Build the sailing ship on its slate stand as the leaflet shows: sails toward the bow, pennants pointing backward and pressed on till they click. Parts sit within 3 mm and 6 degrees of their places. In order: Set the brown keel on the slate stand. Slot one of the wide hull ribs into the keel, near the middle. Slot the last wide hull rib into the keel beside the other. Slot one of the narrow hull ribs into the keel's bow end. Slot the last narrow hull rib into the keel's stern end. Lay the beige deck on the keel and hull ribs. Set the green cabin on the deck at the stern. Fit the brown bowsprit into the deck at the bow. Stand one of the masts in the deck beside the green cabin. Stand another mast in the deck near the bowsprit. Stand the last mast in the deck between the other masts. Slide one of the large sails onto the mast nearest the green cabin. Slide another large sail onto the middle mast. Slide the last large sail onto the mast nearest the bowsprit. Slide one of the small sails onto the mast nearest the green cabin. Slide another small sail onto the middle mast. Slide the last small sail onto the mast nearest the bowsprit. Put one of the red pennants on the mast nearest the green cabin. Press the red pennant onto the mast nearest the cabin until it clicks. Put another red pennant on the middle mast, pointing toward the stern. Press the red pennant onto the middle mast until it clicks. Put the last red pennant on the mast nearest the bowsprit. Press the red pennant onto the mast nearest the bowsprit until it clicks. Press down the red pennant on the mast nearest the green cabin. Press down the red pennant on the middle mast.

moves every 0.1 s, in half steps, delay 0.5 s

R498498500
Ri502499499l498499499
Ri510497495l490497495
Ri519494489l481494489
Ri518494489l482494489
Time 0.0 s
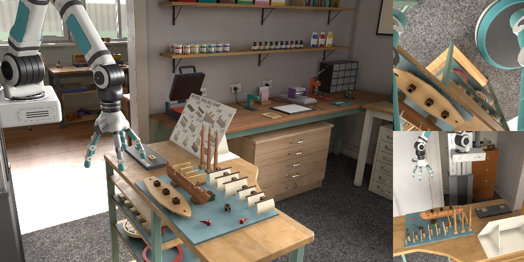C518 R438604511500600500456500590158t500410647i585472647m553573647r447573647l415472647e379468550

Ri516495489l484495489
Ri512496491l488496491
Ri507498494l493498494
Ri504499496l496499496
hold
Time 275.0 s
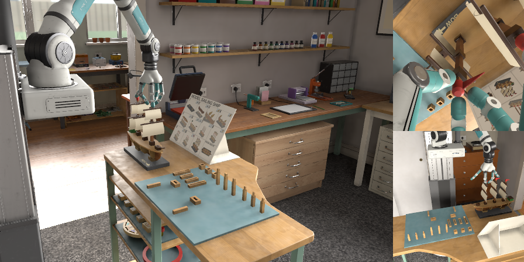C518 R451594652500600500588500547022t500481646i607465635m511515646r489515646l391465633e416461585

Rt500504500m497496500r503496500
Rt500502500m497496500r503496500
Rt500502498m499498498r502498498
Rt500507495i499500500m496494495r504494495l499499499
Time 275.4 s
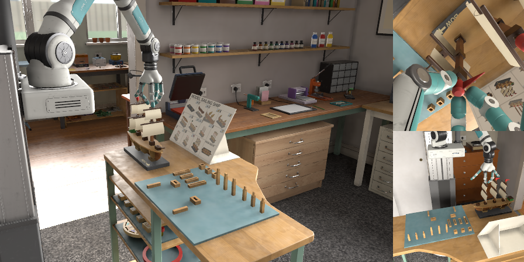C518 R451594652500600500588500547015t500485646i610464631m509512647r491512647l391465633e416461585

Rt500513492i496501503m494492493r506492493l502500502
Ri494502505m493491494r507491494l505501504
R498496500498498500500i495502504l506502505
R495494506494498497500i497502503l506502505
R493492509492498495500i498501501l505502504
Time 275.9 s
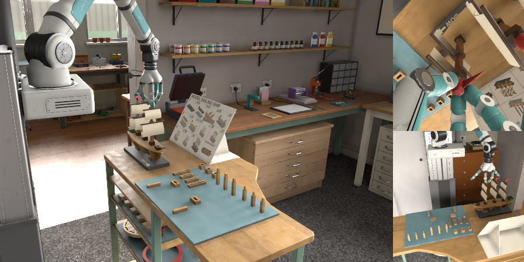C518 R451593652500600500588500547010t500485647i611464631m507510648r492510648l391465633e416461585

R491492509492496495500r506491494
R493492507494496495500i499500500
Ri495501503l501500501
Ri494502504
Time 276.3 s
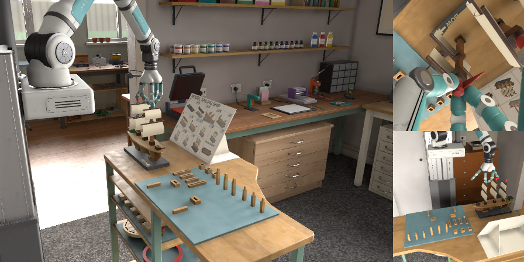C518 R450594652500600500588500547009t500487646i602466638m507510646r493510646l395466636e416461585

hold
hold
R498504498
R498510498
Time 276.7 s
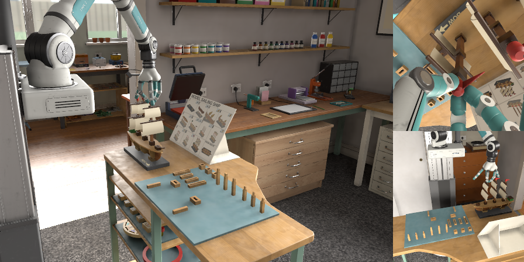C518 R449593654503600495587500549008t500487646i600468640m507510646r493510646l399467639e414462588

R498508496
R498502496
hold
hold
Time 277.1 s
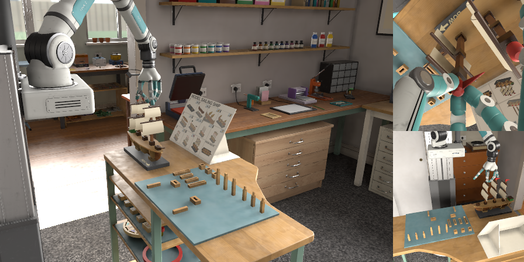C518 R449592654504600494587499549008t500487646i594469643m507510646r493510646l400467640e414462588

R503500494
R505500490502502500500
hold
hold
